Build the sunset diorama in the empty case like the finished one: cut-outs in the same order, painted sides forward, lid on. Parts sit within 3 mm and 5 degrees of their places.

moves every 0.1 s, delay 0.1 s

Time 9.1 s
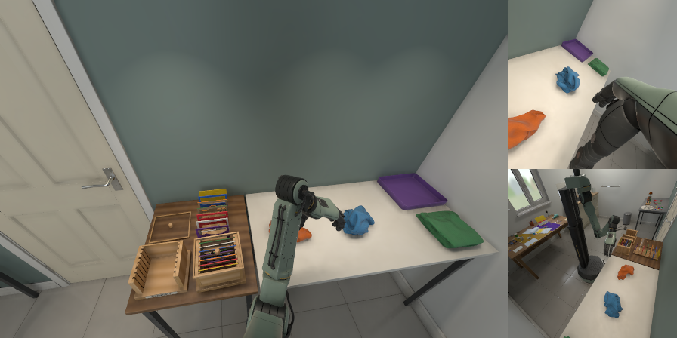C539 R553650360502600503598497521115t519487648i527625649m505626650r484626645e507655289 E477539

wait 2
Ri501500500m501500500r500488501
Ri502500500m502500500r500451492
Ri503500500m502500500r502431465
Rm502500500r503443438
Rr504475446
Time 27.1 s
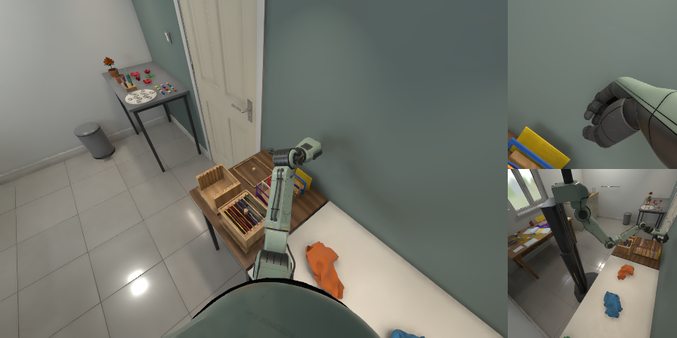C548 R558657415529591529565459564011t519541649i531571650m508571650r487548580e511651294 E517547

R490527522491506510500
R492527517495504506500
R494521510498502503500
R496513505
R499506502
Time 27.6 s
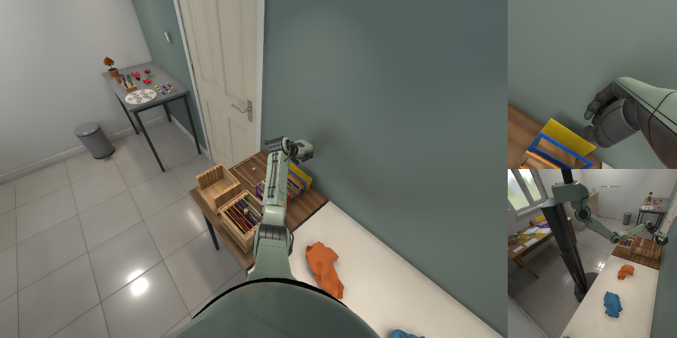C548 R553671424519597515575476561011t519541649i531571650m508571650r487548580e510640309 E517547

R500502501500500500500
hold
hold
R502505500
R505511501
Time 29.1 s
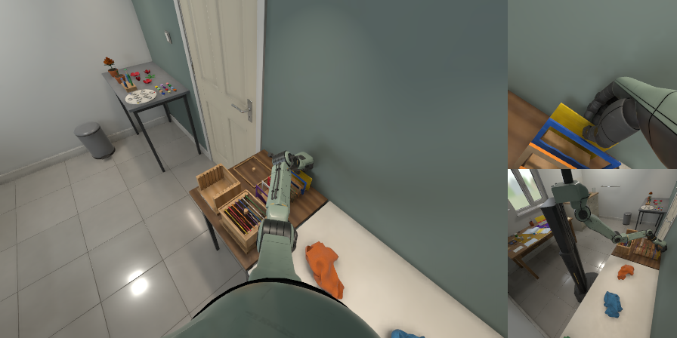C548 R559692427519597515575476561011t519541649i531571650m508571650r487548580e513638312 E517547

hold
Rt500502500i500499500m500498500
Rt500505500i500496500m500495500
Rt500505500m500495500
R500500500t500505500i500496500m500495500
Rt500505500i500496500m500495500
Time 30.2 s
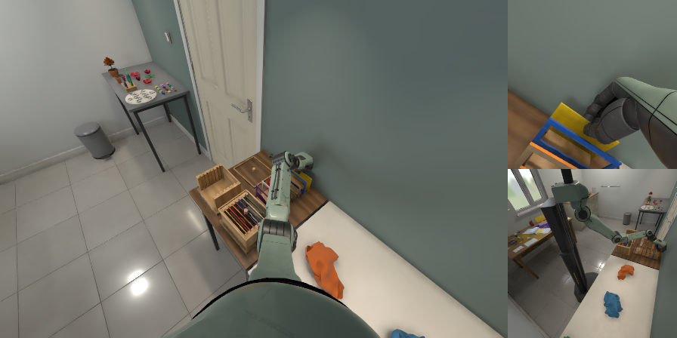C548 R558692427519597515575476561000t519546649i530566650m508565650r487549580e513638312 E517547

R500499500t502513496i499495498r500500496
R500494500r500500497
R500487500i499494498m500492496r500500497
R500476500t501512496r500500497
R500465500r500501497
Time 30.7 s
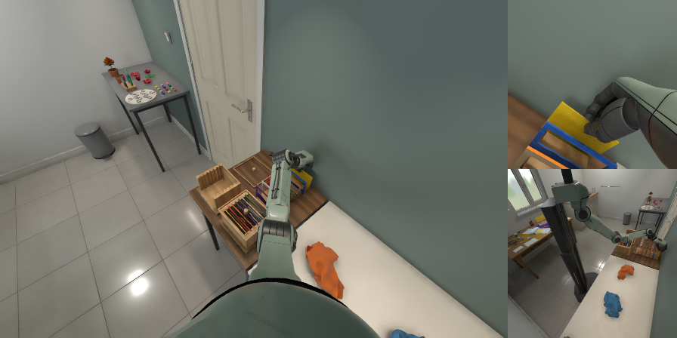C548 R558689427519597515575476561000t520548649i531566650m508565650r487549573e513638311 E517547

R500456500
R497453499m499494497r500501497
R486455499499500501500
R471461498498500501500
R452468497497500500500r500501498
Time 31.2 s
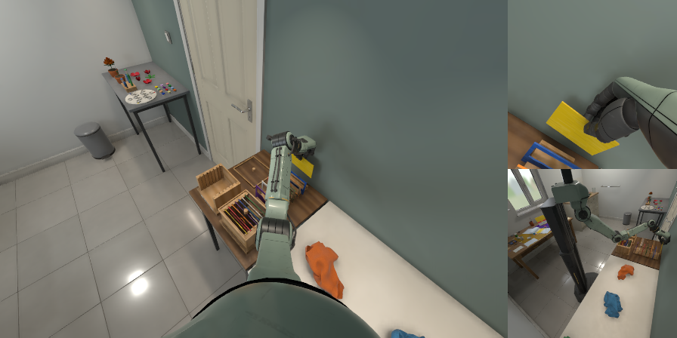C548 R554665427518597515575476561000t520548649i531566650m508564650r487550569e512637313 E517547

R436474495496500500500
R427480494495500501500
R425486494495501501500
R424491494495501501500
R424495494495500502500
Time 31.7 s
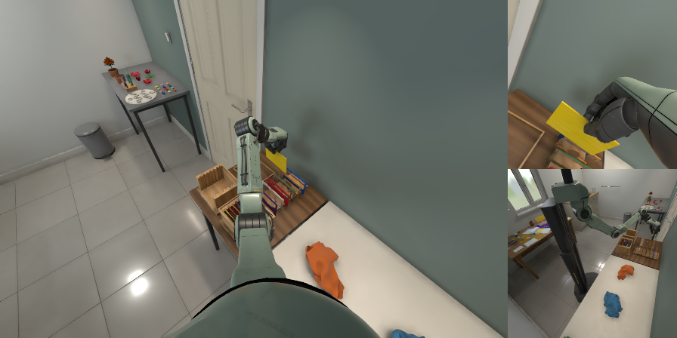C548 R518653423518598508576481562000t520548649i531566650m508564650r487551567e497634316 E517547

R423499494495500502500
R425501494496500501500
R431505494497500501500
R441508495498500501500
R453510496498500501500
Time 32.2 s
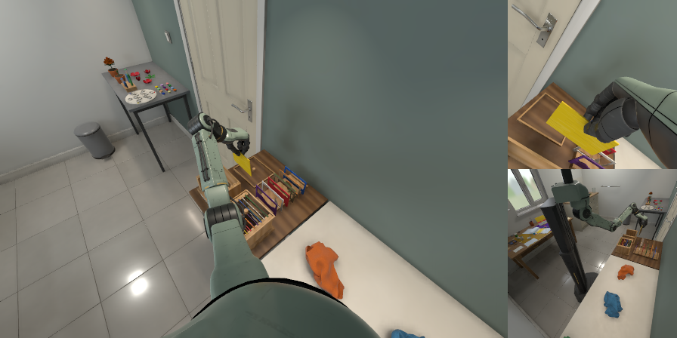C548 R479654420516599502576487563000t520548649i531566650m508564650r487551567e477628318 E517547

R464510497
R477507498
R488505499
R495503499
hold
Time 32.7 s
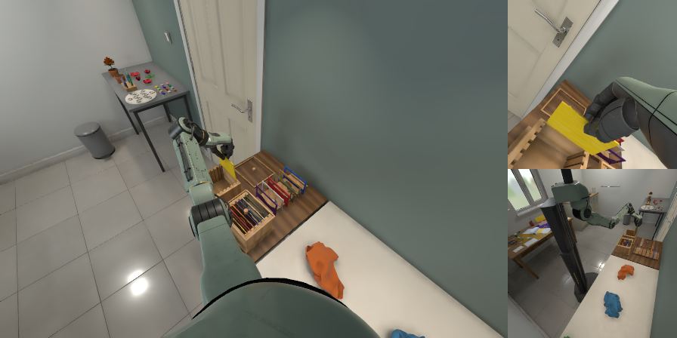C548 R464658418516599500576488563000t520548649i531566650m508564650r487551567e468623318 E517547

R500500500
hold
hold
R500502500498497501500
R501505501497495501500
R501507501499496501500
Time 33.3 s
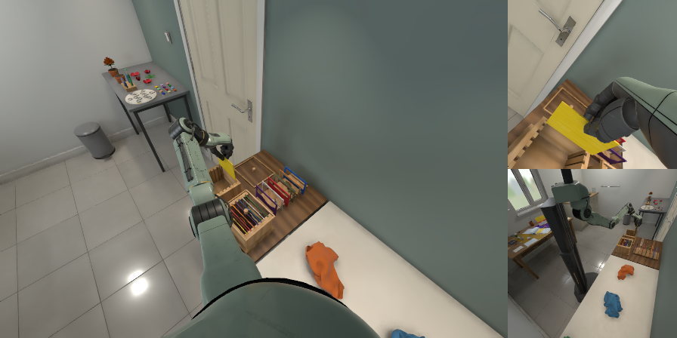C548 R464659418514599499575490566000t520548649i531566650m508564650r487551567e468623318 E517547

R500507500
R500506500500500500500
R500505500
R500503500
hold
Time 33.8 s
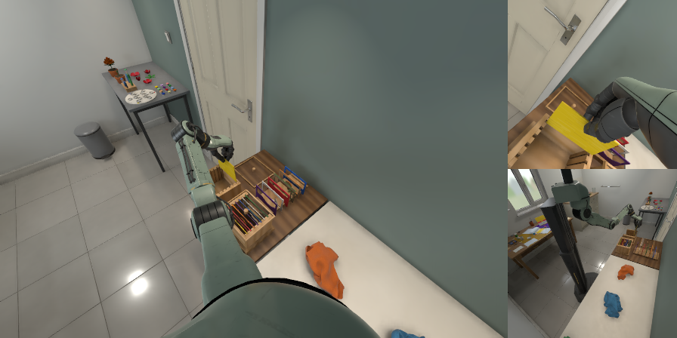C548 R464663419514599499573490567000t520548649i531566650m508564650r487551567e469625318 E517547

hold
R499501501
R498502502
R499504501
R500506500501500501500
R501508498502500501500
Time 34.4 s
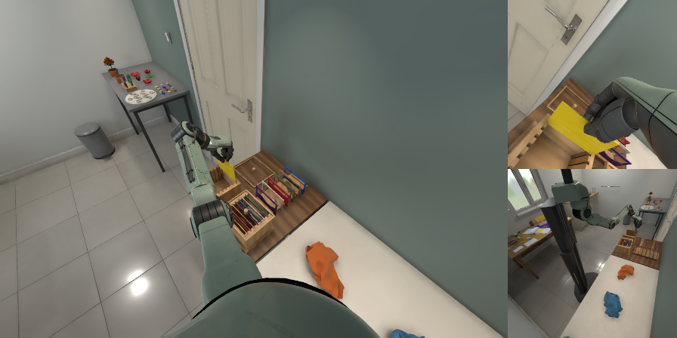C548 R463664419514599499573490567000t520548649i531566650m508564650r487551567e469624318 E517547

R502507498502500501500
R501504498
hold
R500500500
hold
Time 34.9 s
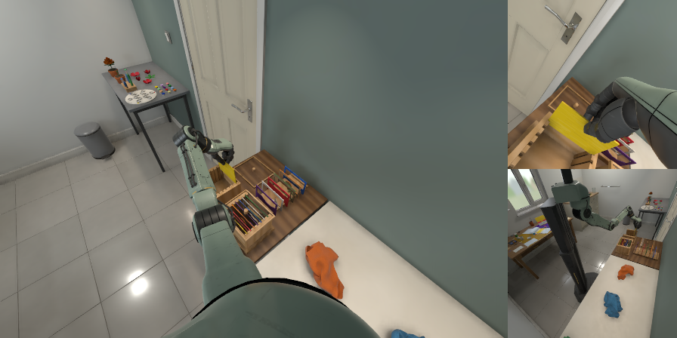C548 R464667418513599501574490567000t520548649i531566650m508564650r487551567e470627316 E517547

R501500500
R502505499501500502500
R503510497503499503500
R503515496504499502500
R502519496503500502500t500512496m499495498r500501500
R501523498
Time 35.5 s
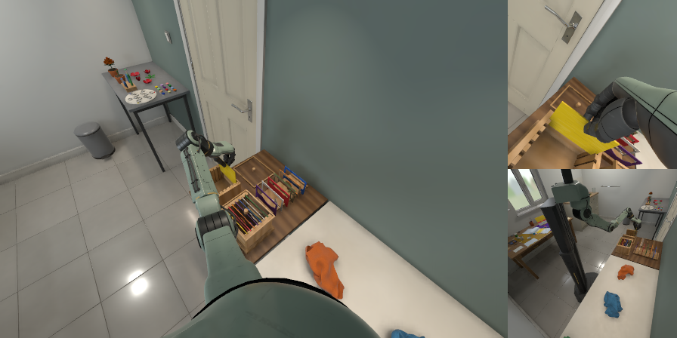C548 R464671418510599505573490567000t520548649i531566650m508564650r487551567e472631313 E517547

R501525499501500501500
R501523500
R500519500
R500512500
R500506500
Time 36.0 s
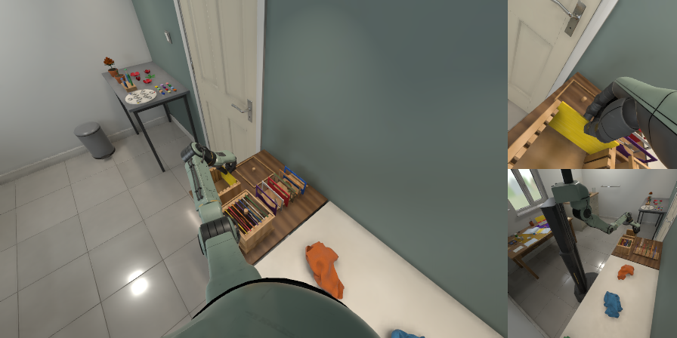C548 R465682417508599506574490567000t519548649i531566650m508565650r487552567e473634311 E517547

hold
R500502499
hold
hold
R500500500500500500500
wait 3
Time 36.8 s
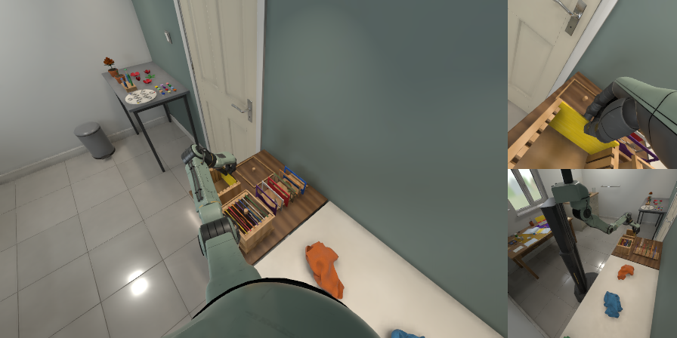C548 R465684417508599507574489567000t519548649i531566650m508565650r487552567e473635310 E517547

Rt500507498i499496499m500497499
Rt500501500i500499500m500499500
Rt500499500i500501500m500501500
hold
Ri500502500m500501500
Rt500499500m500501500
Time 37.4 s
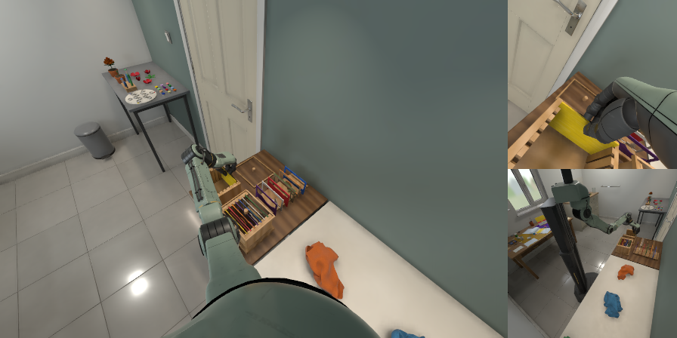C548 R465684417508599507574489567001t519545649i531566650m508566650r487552567e473635310 E517547

Rt500496500i500505500m500504500
Rt500495500i500507500m500505500r500498505
Ri500505500r500497508
Ri500501500m500503500r500497508
R500499500i500498500m501503500r500499507
